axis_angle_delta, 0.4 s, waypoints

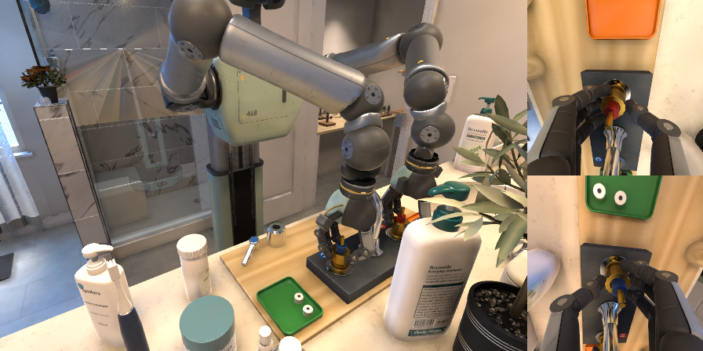R 562 -93 83, -8 -1 -100, -98 -20 8, 30, tips 0 -22 144, 23 15 145, 0 26 147, -23 15 146. L 562 110 83, -9 2 -100, 99 -7 -9, 30, tips 0 22 144, 23 -15 145, 0 -26 147, -23 -15 145. Base. Camera 863 -468 467, -77 48 -41, 53 85 -1

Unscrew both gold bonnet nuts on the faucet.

right position: -0.4 0.3 0.0; rotation: 0.00 0.00 1.00 50.8; gripper: 1.5; thumb: 0.0 1.0 -0.3; index: 0.0 0.0 0.0; middle: 0.0 -1.0 -0.3; ring: 0.0 0.0 -0.1
left position: -0.2 0.4 0.0; rotation: 0.00 -0.01 1.00 51.2; gripper: 1.5; thumb: 0.0 -1.1 -0.4; index: 0.0 0.1 0.0; middle: 0.0 1.4 -0.3; ring: 0.0 0.0 0.0
base: 0.0 0.0 0.0
